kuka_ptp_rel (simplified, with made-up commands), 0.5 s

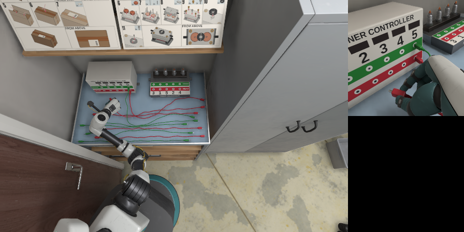R joints 23 19 94 -33 -89 114, 523 -489 978, 62 -27 -74, -34 -94 6, 1, tips 17 35 124, 17 57 126, 7 45 63, -10 43 56, -22 42 51. Torso joints 354. Base. Camera -114 -293 2094, 20 -28 -94, -83 -56 -1

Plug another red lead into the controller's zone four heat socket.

PTP_REL {A1 9.16, A2 0.55, A3 -22.72, A4 -8.46, A5 -7.95, A6 20.06}
GRIP(0.0)
SET_thumb({thumb_x -2.9, thumb_y -15.0, thumb_z 7.7})
SET_index({index_x -3.3, index_y 15.1, index_z 9.0})
SET_middle({middle_x 0.0, middle_y 1.0, middle_z -1.0})
SET_little({little_x -0.4, little_y 0.0, little_z -1.2})
